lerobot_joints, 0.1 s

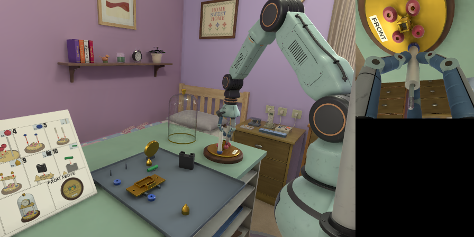R joints 27 34 103 3 40 3, 444 -224 943, -1 1 -100, 85 -53 -1, 12, tips 0 -15 146, 10 6 146, -14 7 146. Torso joints 316. Base. Camera -67 681 1298, 66 -70 -27, -72 -69 3
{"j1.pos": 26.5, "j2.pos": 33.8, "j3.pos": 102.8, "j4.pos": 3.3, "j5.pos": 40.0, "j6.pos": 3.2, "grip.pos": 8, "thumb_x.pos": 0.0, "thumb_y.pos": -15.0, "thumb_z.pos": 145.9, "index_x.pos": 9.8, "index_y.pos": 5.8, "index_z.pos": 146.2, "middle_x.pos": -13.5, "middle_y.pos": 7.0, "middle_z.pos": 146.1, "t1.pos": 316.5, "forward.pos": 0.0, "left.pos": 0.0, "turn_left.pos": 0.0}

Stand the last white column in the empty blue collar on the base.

{"j1.pos": 26.5, "j2.pos": 34.2, "j3.pos": 102.9, "j4.pos": 3.3, "j5.pos": 39.4, "j6.pos": 3.1, "grip.pos": 7, "thumb_x.pos": 0.0, "thumb_y.pos": -16.0, "thumb_z.pos": 145.9, "index_x.pos": 10.8, "index_y.pos": 5.8, "index_z.pos": 146.2, "middle_x.pos": -14.5, "middle_y.pos": 7.0, "middle_z.pos": 146.1, "t1.pos": 316.5, "forward.pos": -0.1, "left.pos": 0.2, "turn_left.pos": 0.0}
